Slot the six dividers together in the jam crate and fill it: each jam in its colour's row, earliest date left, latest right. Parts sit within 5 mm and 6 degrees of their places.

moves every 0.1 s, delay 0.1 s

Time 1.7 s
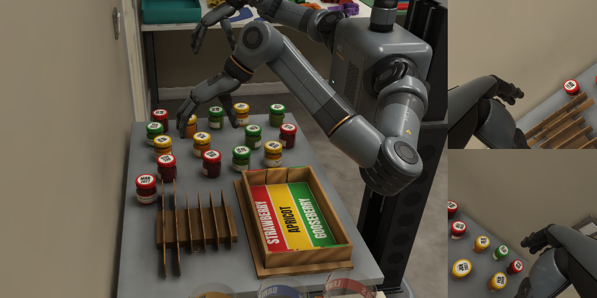C532 R493615579500600500401500488096t517487622i529606624m506607625r482607621e545607658 L492621467500600499599500513096t517513622i529394623m506393625r482393621e580621425

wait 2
Lr501511502
Lr504542495
Lr505563468
Lr504552450
Lr501524456
hold
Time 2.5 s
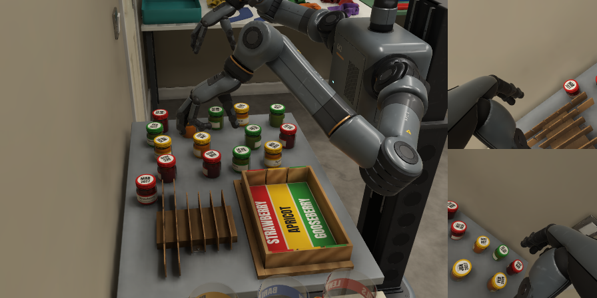C532 R493615579500600500401500487096t517487622i529606624m506607625r482607621e545607658 L492621467500600499599500513096t517513622i529394623m506393625r487456592e580621425

Lr500501493
Lr500499495
Lr500499496
Rr501490501
Rr504458495
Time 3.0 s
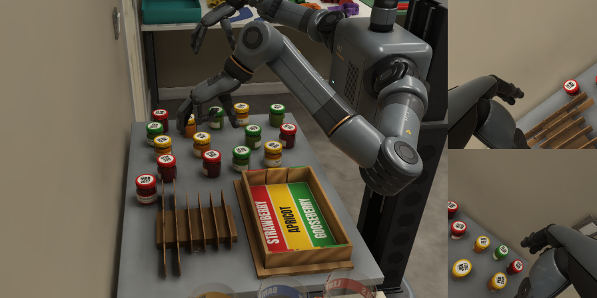C532 R493615579500600500401500487096t517487622i529606624m506607625r482607621e545607658 L492621467500600499599500513096t517513622i529394623m506393625r487460567e580621425

Rr505437468
Rr504448448
Rr501476454
hold
Rr500500492
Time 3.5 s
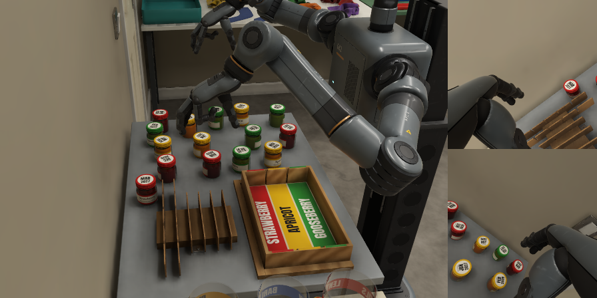C532 R493615579500600500401500487096t517487622i529606624m506607625r487540575e545607658 L492621467500600499599500513096t517513622i529394623m506393625r487460567e580621425

hold
Rt500506502i499494501m500494500 Lt500494502i499506501m500506500
R500499500t500511502i499489501m500488500 L500499500t500489502i499511501m500512500
Rt500512502i499489501m500488500 Lt500488502i499511501m500512500
Rt500512500i499488500m500488500 Lt500488500i499512500m500512500
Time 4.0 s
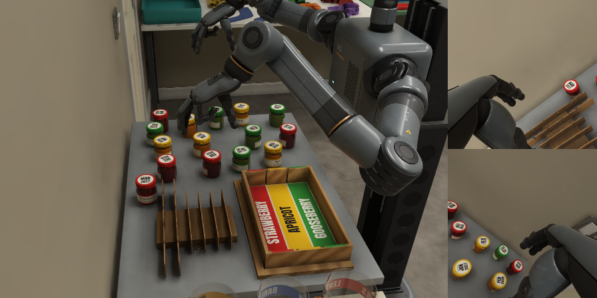C532 R493615579500600500401500487092t517492623i528599625m506601625r487540567e545607658 L492621467500600499599500513091t517508623i528401625m506399625r487460567e580621425

Rt500509500i499488500m500488500 Lt500491499i499512500m500512500
Rt500509500i499489500m500488500 Lt500491499i499511500m500512500
Rt500511500i499489500m500488500 Lt500489500i499511500m500512500
Rt500510500i499488500m500488500 Lt500487500i499512500m500512500
R500498500t500509500i499488500m500488500 L500498500t500488500i499512500m500512500
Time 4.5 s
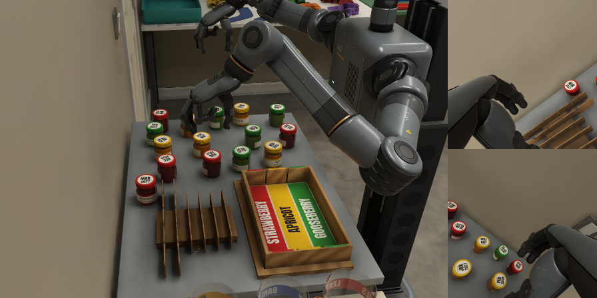C532 R493615579500600500401500487057t517509624i527582625m506582625r487540567e545607658 L492621467500600499599500513056t517491623i527418625m506418625r487460567e580621425

R500492500t500509500i499487500m500488500e500492500 L500492500t500490500i499513500m500512500e500492500
R500484500t500509500i499488500m500488500e500484500 L500484500t500491500i499512500m500512500e501484500
R501478500t500510500i499494500m500495500e500478500 L501478500t500491500i499506500m500505500e500478500
R501474500t500512500i500496500m500495500e499477499 L501474500t500490500i500504500m500505500e498477500
R500478500t500505499i500496499m500496499r500501499e499481499 L500478500t500496499i500504499m500504499e498481500
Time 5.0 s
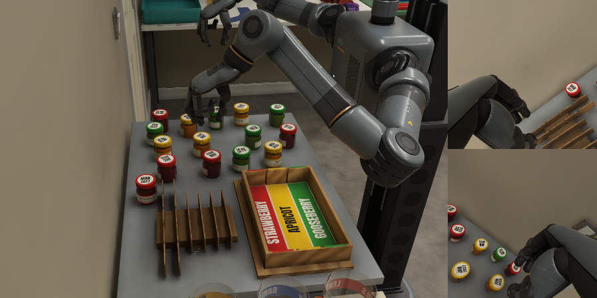C532 R493609579500600500401500487025t517523624i525563625m506565625r487540567e544600657 L492615467500600499599500513022t517475624i525437625m506436625r487460567e580615425

R500485500t501511496i499492497m500491497r500500498e500486500 L500484500t501490497i499508498m500508498r500500497e499485501
R500483500t500502500i500500499m500499500r500501500e500483500 L500483500t499500500i500501500m500501500r500501500e501482500
R500480500t500504499i500499500m500499500e500480500 L500480500t500499500i500500499m500501500r500500501e501480500
R501483501t500508498i500498500m500499499r500500498e502480502 L501484500t500493499i500502499m500503499r500500499e502481500
R501491500t501513496i500494499m500495498r500500497e502487502 L501492500t500500501i500498501m500498501r500500501e503487499
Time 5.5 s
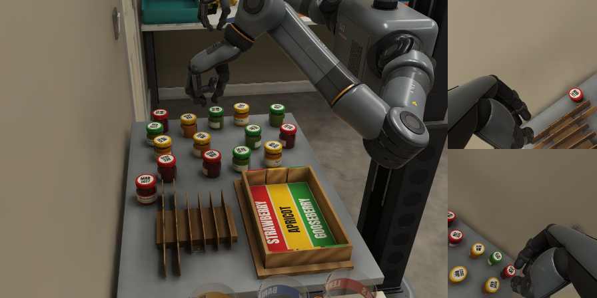C532 R493599579500600500401500487010t517533623i525559623m506559624r487540566e544590657 L492605467500600499599500513010t517467622i525441624m506441624r487460566e579604425

R500498500t499497501i500503501m500503501r500500501 Lt500502501i500497501m500497501e501496500
Rt499492503m500504502 L499500500
Lm500499500
Rr500500501
hold
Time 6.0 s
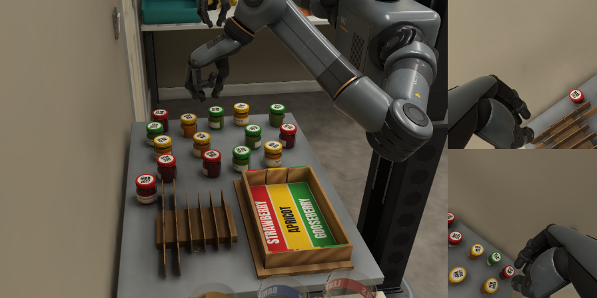C532 R493596579500600500401500488010t517534623i525560624m506561624r487541566e545587658 L492602467500600499599500513012t517468623i525439624m506438625r487460567e580601425

B499500506
B498500521
L501500499 B496500540
R500499497 B494500556
B493500563
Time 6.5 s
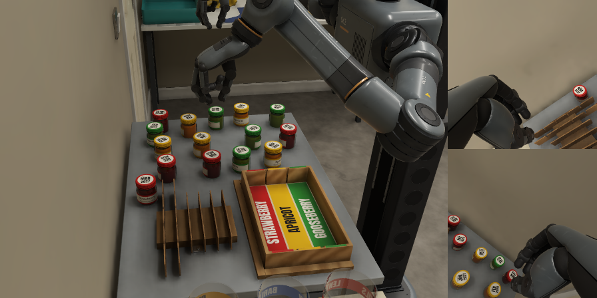C532 R492596572500600500402500482013t517532624i525561625m506561624r487540567e540587654 L498601461500600499598500519013t517468623i525439624m506439625r487460567e588601423

L502499498 B493500564
L501499500 B494500558
B495500546
B496500529
B498500512
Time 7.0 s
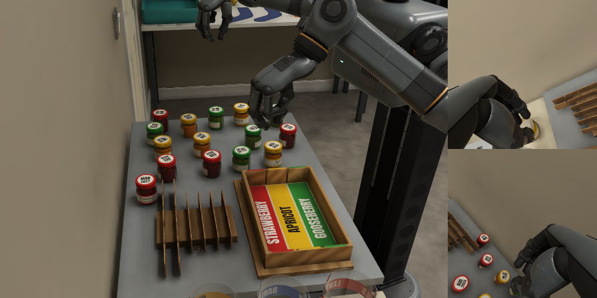C532 R494595543499600500408500461013t517532624i525561625m506561624r487540567e522587634 L525601436500600499592500540013t517468623i525439624m506439625r487460567e620601420

R500500503 L498500502
hold
hold
R500500499
hold
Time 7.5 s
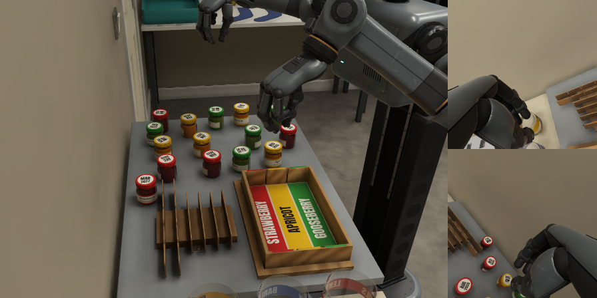C532 R494596542500600500409500459013t517532624i525561625m506561624r487540567e521586632 L527602434500600499591500542013t517468623i525439624m506439625r487460567e623601420

hold
hold
hold
R500500500
R502501497498500498500
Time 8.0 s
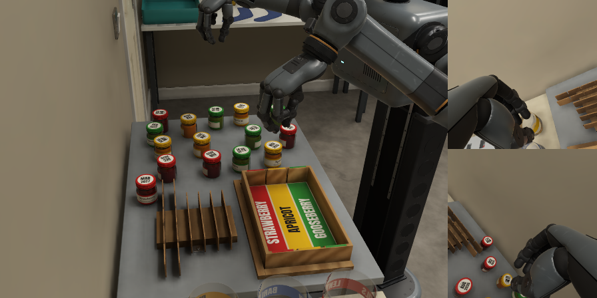C532 R495595541500600500409500459013t517532624i525561625m506561624r487540567e521587632 L527602434500600499591500542013t517468623i525439624m506439625r487460567e623601420

R505503493495500496500
R509505488492501493500e499504498
R512506483489501489500e499506498
R516506479486502486500e499509499
R520505475483503482500e499512498
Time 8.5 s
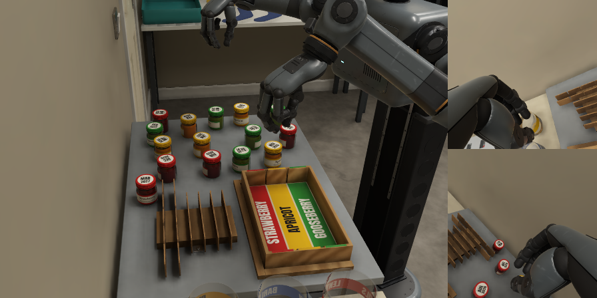C532 R499597536510599488409505459013t517532624i525561625m506561624r487540567e520589632 L527602434500600499591500542013t517468623i525439624m506439625r487460567e623601420

R524503472480504477500e499515496
R526499471478506472500e500518497
R526493470477509467500e500521497
R525486471476511461500e501523496
R522480473476512455500e503526497
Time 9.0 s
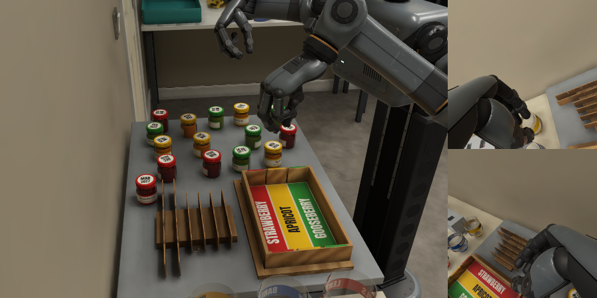C532 R513597519549573452413532462013t517532624i525561625m506561624r487540567e520597630 L527602434500600499591500542013t517468623i525439624m506439625r487460567e623601420

R516473476477513449500e504527497
R506468480478515443500e506529497
R492465485480516438500e508531498
R478466491481516435500e510529498
R466471494482515433500e510528496
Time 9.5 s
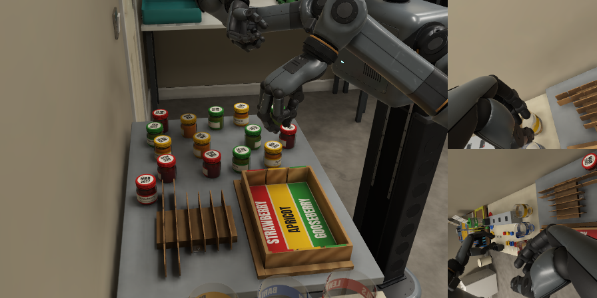C532 R519578506559483421464582455013t517532624i525561625m506561624r487540567e522612628 L527602434500600499591500542013t517468623i525439624m506439625r487460567e623601420

R458478497484514432500e510526496
R452487498485514431500e509523496
R449497500485513432500e508520495
R449508502484511433500
R451518503482510433500
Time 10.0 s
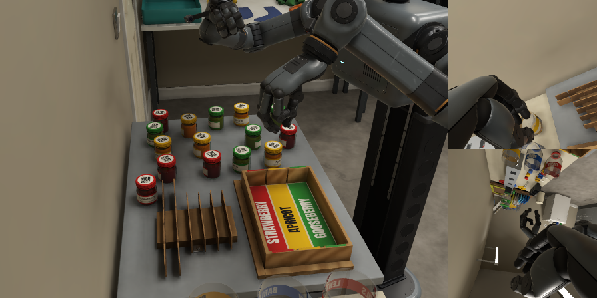C532 R493567504472434431548553430013t517532624i525561625m506561624r487540567e527625626 L527602434500600499591500542013t517468623i525439624m506439625r487460567e623601420

R454526503481509434500
R459532500480508435500
R465536496479508437500e501512483
R473539492478508439500e498510480
R482542487479508442500e497510477
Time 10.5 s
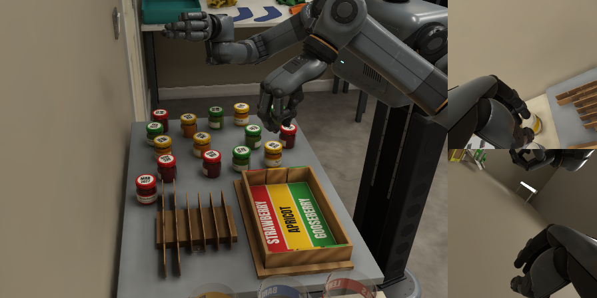C532 R466584505410496456542456420013t517532624i525561625m506561624r487540567e529633620 L527601434500600499591500542013t517468623i525439624m506439625r487460567e623601420

R491545483481508444500e497509475
R500546481484509447500e497506475
R509546481487510451500e497505476
R515544483490511455500e498505478
R517542487493513459500e498504480
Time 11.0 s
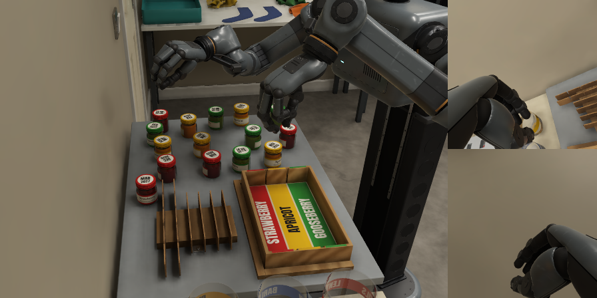C532 R463612496439567458461428443013t517532624i525561625m506561624r487540567e528637607 L527602434500600499591500542013t517468623i525439624m506439625r487460567e623601420

R516541492496514463500e499503483
R514539499499514469500e501503486
R511537505502515474500e502504489
R508534511504515478500e503504492
R506529513505513481500e503503494
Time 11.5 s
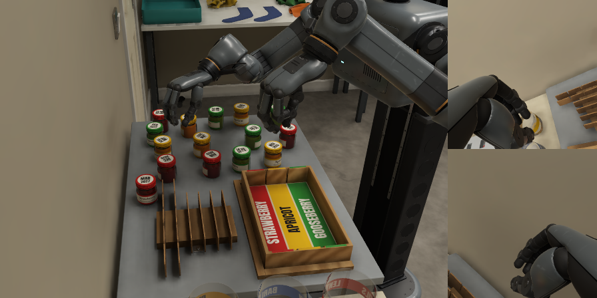C532 R472633493478590462415463462013t517532624i525561625m506561624r487540567e529640598 L527602434500600499591500542013t517468623i525439624m506439625r487460567e623601420

R504525514505512485500e503503496
R504521514505510488500e502503497
R503516512504508491500e502503498
R502511509503506494500e501501499
R502507505502504496500
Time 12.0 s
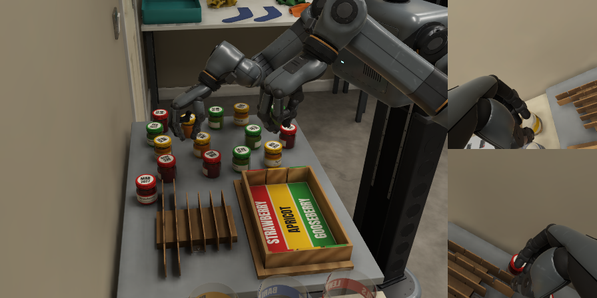C532 R476648501500596472401495484013t517532624i525561625m506561624r487540567e530642597 L527602434500600499591500542013t517468623i525439624m506439625r487460567e623601420

R501503502
hold
hold
R498502500 L494507500500501500500
R497504499 L487516500500502500500
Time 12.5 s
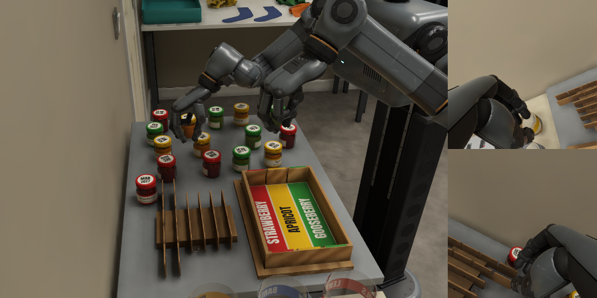C532 R477650503503596474401499487013t517532624i525561625m506561624r487540567e531642596 L527602434500600499591500542013t517468623i525439624m506439625r487460567e623601420

R495507498 L478525501500503500500
R493509497 L472532500500504500500
R491511496 L468537500500504500500
R491512495 L467539501500504501500
R490514494 L467539501500505501500
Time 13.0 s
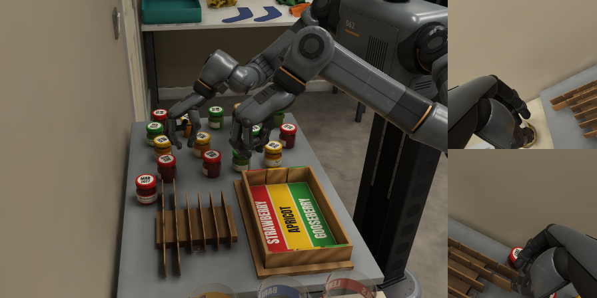C532 R473655501503597474401499487013t517532624i525561625m506561624r487540567e531642596 L513618434501600499593500536013t517468623i525439624m506439625r487460567e617607422

R488515494 L468539501500505501500
R487516494 L467539501500504501500
R487517494 L467539501500504501500
R488517494 L467539500500505501500
R488517494 L467539500500505501500
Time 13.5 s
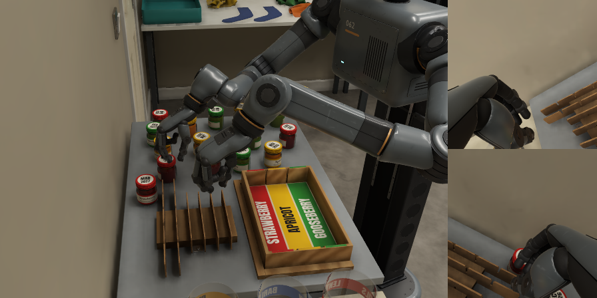C532 R466664498503597474401499487013t517532624i525561625m506561624r487540567e530642592 L495639434500600500596500527013t517468623i525439624m506439625r487460567e606615428

R488516494 L467539501500504501500
R488515495 L467539501500504501500
R490514495 L468540500500505501500
R491513495 L469539500499505501500
R492510497 L471538500499504501500
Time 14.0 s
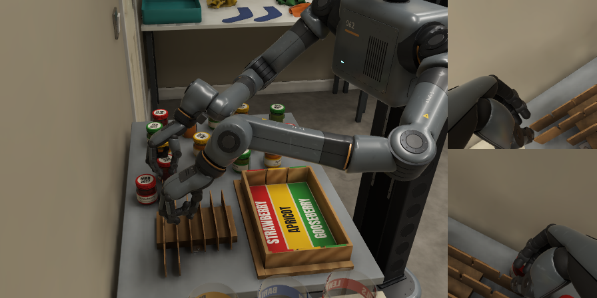C532 R460673494503597474401499487013t517532624i525561625m506561624r487540567e530641588 L477661434500600500598500518013t517468623i525439624m506439625r487460567e592621437

R494507498 L475536500500503501500
R496505498 L482528501500503502500
R497504498 L488519500
L495510499
L499502500500500500500
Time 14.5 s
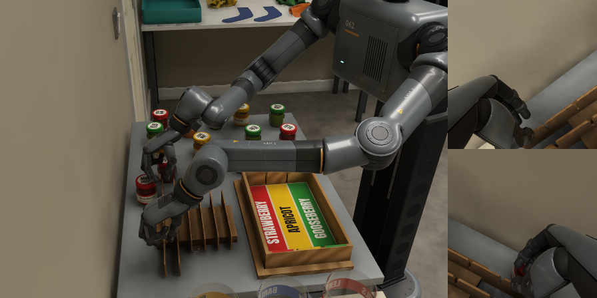C532 R457676493503597474401499487013t517532624i525561625m506561624r487540567e530641586 L466677434499600499599501513013t517468623i525439624m506439625r487460567e580622447

hold
hold
hold
hold
R501507501501501500500 L501506498
R501514501e501501501 L501512497
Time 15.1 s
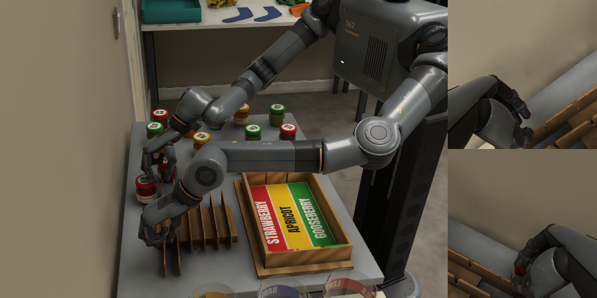C532 R458676493503597474401499487013t517532624i525561625m506561624r487540567e530641586 L466677434499600499599501513013t517468623i525439624m506439625r487460567e579622448

R501519501501500500500 L501516498501501500500
R500524502m500505503 L500516499
R499528503m500510506 L498516499500500500500
R498530504t500504500i500497500m500511508 L497515500t500497500i500502500m500503500
R497530505t500506500i500496500m500509509 L496512500t500495500i500504500m500505500
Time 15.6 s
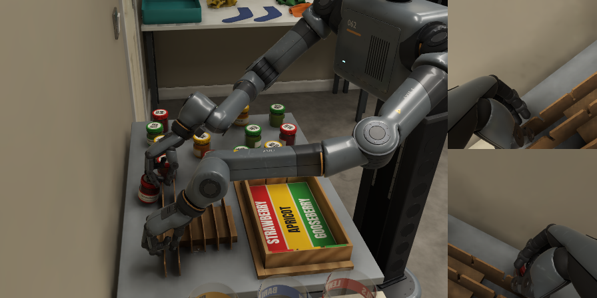C532 R458679492500597474401497487006t517532624i525560624m506548616r487540567e530641585 L467683433499600500599501512013t517468623i525439624m506439625r487460567e578624451

R497530506t500506500 L495508500i500504500m500505500
Rt500506500i500497501m500510510 Lt500496500i500505500m500505500
R497529506t500507500i500497501m500509509 Lt500496500i500505500m500505500
Rt500507499i500496500m500509508 Lt500496500i500505500m500501500
Rt500510497i500498499m500511507r500500499 Lt500496500i500501500
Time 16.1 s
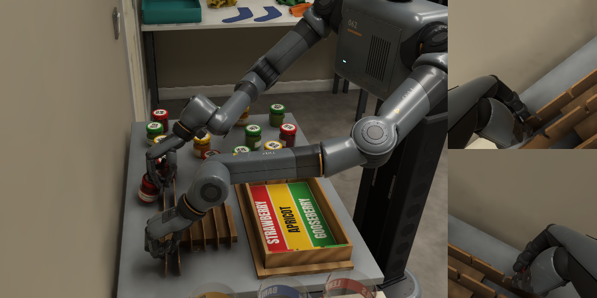C532 R458680492498597474401495486000t517535625i524554625m506541617r487540567e531642585 L467685434498600500599502513002t517462624i524444625m506445625r487460567e578624452

Ri500498499m500511507r500500497 L496505499t501492497i500505498m500506497r500500499
Rt500509498 Lt502482492i499510495m500511494r500500497
Rt499508498m500512508r500500497 Lt503475488i499514494m500515493
Ri500499500r500500497 Lm500514493r500500497
R496527507 Lr500500497
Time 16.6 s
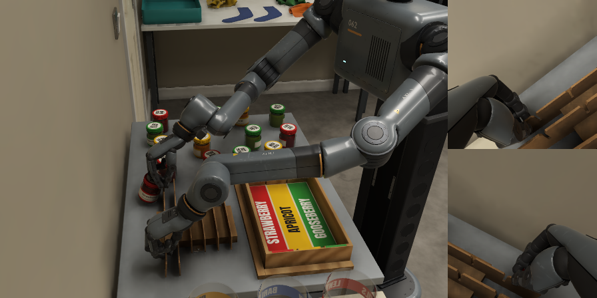C532 R459680492499597474401495486000t518538625i524551624m506539616r487541564e531642585 L467685434498600500599502512000t517460623i524446624m506446624r487460565e578624452

R496525507 Lr500500497
R496523506 Lr500500497
R497521505t500507498 L497504498
R497520505 Lr500500497
R497518505m500512508
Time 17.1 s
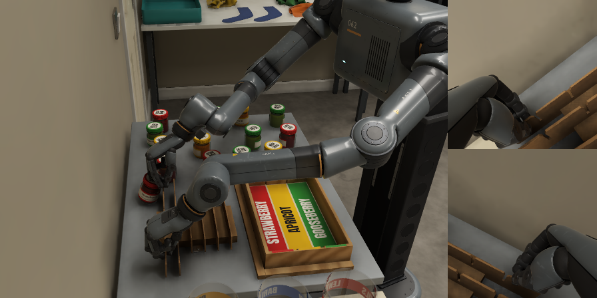C532 R458680492499597475401496486000t518539625i524551624m506539616r487541562e531642585 L467686433498600500599502512000t517460623i524446624m506446625r487460560e578625451

R497517505
R497515505 Lt504476489r500499499
R497514505t500506498m500512507r500500501 L497503500
R497512504
R498510504 Lr500499499
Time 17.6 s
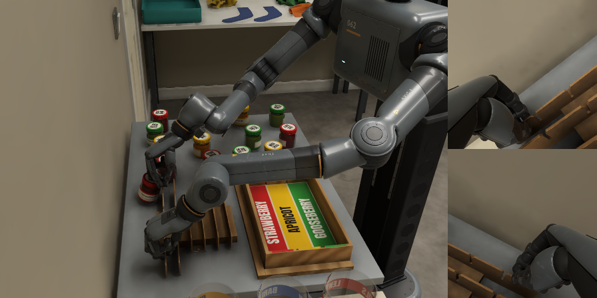C532 R458680493500597475401497487000t518540625i524552625m506541617r487541562e530641585 L467686433499600500599501512000t517460623i524446624m506446625r487460558e578625451

R498507503t500506498
R498506503r500501499
Lr500499499
hold
hold
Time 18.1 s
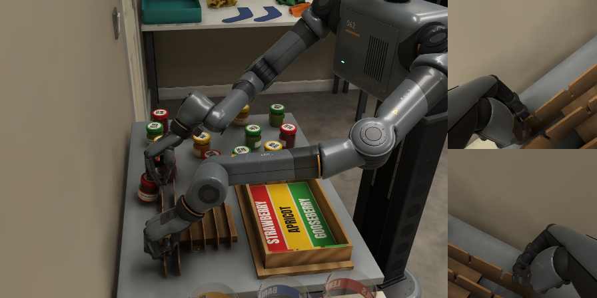C532 R458679493501597475401498487000t518541624i524553625m506544618r487541562e530641585 L467686433499600500599501512000t517460623i524446624m506446625r487458556e578625451

R499505501t500505498
R499503501i500498499
R499502501t500504498
R499500501
R499499501t500504499m500506504
R499498501
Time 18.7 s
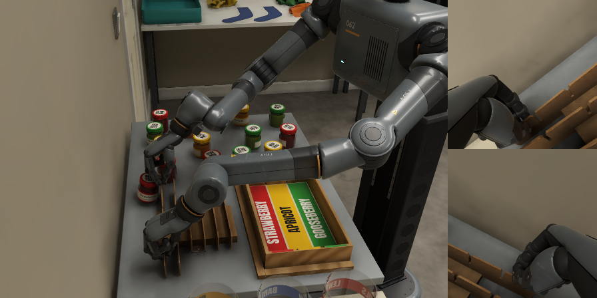C532 R458679493502597475401499487000t518541623i524553625m506548621r487541562e530641585 L467686433499600500599501512000t517460623i524446624m506446625r486458556e578625451

R500496500
R500495500
R500493500m500499500
R500493500
R500496500
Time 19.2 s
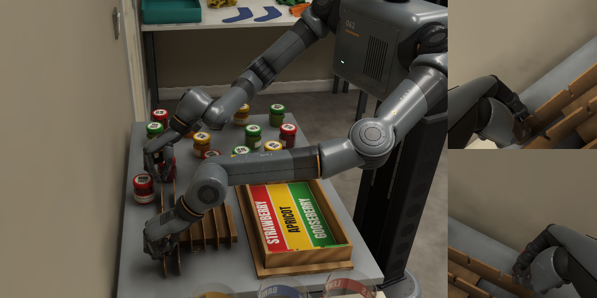C532 R457676494502597475401499487000t518541624i524553625m506552624r487541562e530640586 L467686433499600500599501512000t517459623i524446624m506446625r486458556e578624451

hold
R500500500
hold
R500500499501500500500
R501501493503500501500t500500499i500501500m500503500r500499501
R502503487506500501500t500494500i501506501m500507501r500499503
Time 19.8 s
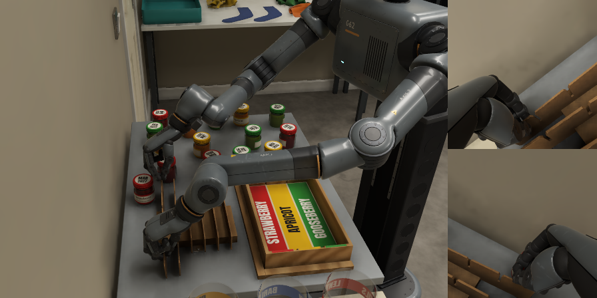C532 R457675494502597476401499487000t518541624i524553625m506551624r487541562e529640585 L467686433499600500599501512000t517459623i524446624m506446625r486458556e578624451

R502504479509500501500t500490500i501510501m500510501r500499505
R502505475511500502500i501508500
R503505478509500502500
R502503485506500501500
R501501493503500501500
